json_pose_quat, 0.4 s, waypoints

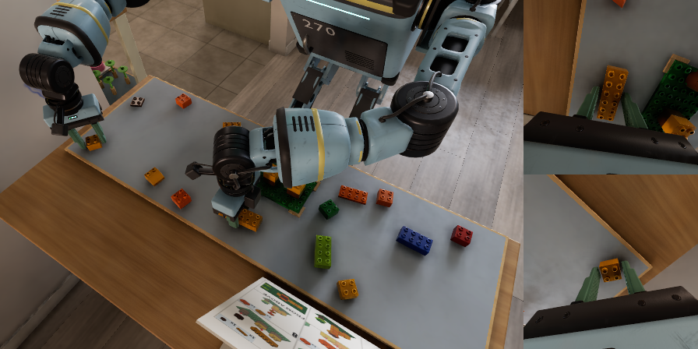R 646 -407 29, -1 -1 -100, 82 -58 0, 40. L 619 27 29, 0 0 -100, -100 -9 0, 41. Base. Camera 877 240 660, -49 -29 -82, -53 85 1
{"right": {"position": [0.646, -0.407, 0.029], "rotation": [0.001, 0.888, 0.460, -0.006], "gripper": 0.040}, "left": {"position": [0.619, 0.027, 0.029], "rotation": [0.001, -0.739, 0.674, -0.002], "gripper": 0.041}, "base": [0.000, 0.000, 0.000]}

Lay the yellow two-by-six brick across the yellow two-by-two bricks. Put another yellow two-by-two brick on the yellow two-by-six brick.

{"right": {"gripper": 0.000}, "left": {"position": [0.619, 0.027, 0.028], "rotation": [0.001, -0.742, 0.670, -0.002], "gripper": 0.000}, "base": [-0.001, 0.000, 0.000]}
